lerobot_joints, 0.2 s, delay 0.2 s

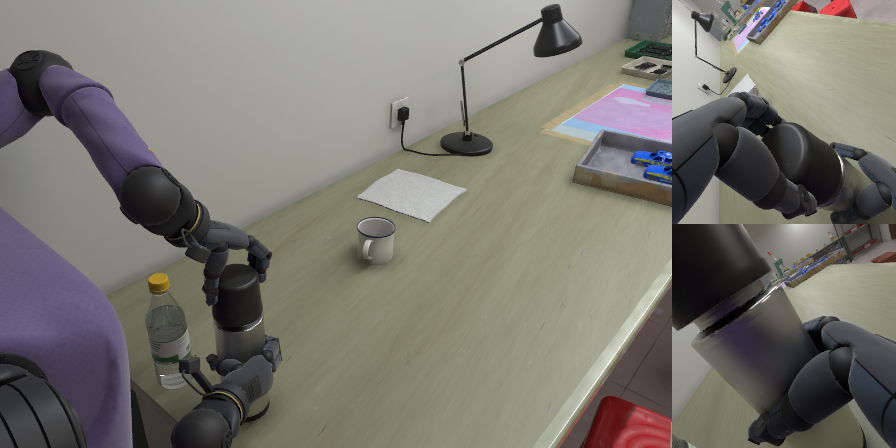R joints -1 14 -25 127 4 -36 83, 453 -62 113, 38 87 -32, 92 -40 0, 67, tips 17 -4 106, 26 79 107, 7 79 107. L joints 123 1 -102 106 74 -81 107, 451 -69 253, 0 0 -100, -100 2 0, 65, tips 16 1 106, 26 -80 106, 7 -80 106. Torso joints 272. Camera 38 -637 766, 64 57 -51, 67 -74 0
{"right_j1.pos": -1.4, "right_j2.pos": 14.2, "right_j3.pos": -25.3, "right_j4.pos": 127.0, "right_j5.pos": 3.9, "right_j6.pos": -35.9, "right_j7.pos": 83.0, "right_grip.pos": 81, "right_thumb_x.pos": 17.1, "right_thumb_y.pos": -3.9, "right_thumb_z.pos": 105.7, "right_index_x.pos": 26.3, "right_index_y.pos": 78.8, "right_index_z.pos": 107.4, "right_middle_x.pos": 7.2, "right_middle_y.pos": 78.9, "right_middle_z.pos": 107.4, "left_j1.pos": 123.3, "left_j2.pos": 0.6, "left_j3.pos": -102.4, "left_j4.pos": 105.7, "left_j5.pos": 73.9, "left_j6.pos": -81.1, "left_j7.pos": 107.1, "left_grip.pos": 79, "left_thumb_x.pos": 16.0, "left_thumb_y.pos": 0.6, "left_thumb_z.pos": 105.9, "left_index_x.pos": 26.3, "left_index_y.pos": -80.1, "left_index_z.pos": 106.4, "left_middle_x.pos": 7.2, "left_middle_y.pos": -80.1, "left_middle_z.pos": 106.4, "t1.pos": 272.4}

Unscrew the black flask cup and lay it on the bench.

{"right_j1.pos": -1.3, "right_j2.pos": 14.1, "right_j3.pos": -25.2, "right_j4.pos": 127.5, "right_j5.pos": 3.9, "right_j6.pos": -36.9, "right_j7.pos": 83.1, "right_grip.pos": 64, "right_thumb_x.pos": 18.3, "right_thumb_y.pos": 28.4, "right_thumb_z.pos": 106.7, "right_index_x.pos": 26.3, "right_index_y.pos": 47.4, "right_index_z.pos": 100.5, "right_middle_x.pos": 7.2, "right_middle_y.pos": 61.8, "right_middle_z.pos": 106.4, "left_j1.pos": 116.0, "left_j2.pos": -11.5, "left_j3.pos": -96.5, "left_j4.pos": 87.2, "left_j5.pos": 82.7, "left_j6.pos": -109.4, "left_j7.pos": 137.2, "left_grip.pos": 61, "left_thumb_x.pos": 19.1, "left_thumb_y.pos": -30.3, "left_thumb_z.pos": 104.6, "left_index_x.pos": 26.3, "left_index_y.pos": -56.0, "left_index_z.pos": 102.7, "left_middle_x.pos": 7.2, "left_middle_y.pos": -66.9, "left_middle_z.pos": 105.6, "t1.pos": 270.9}
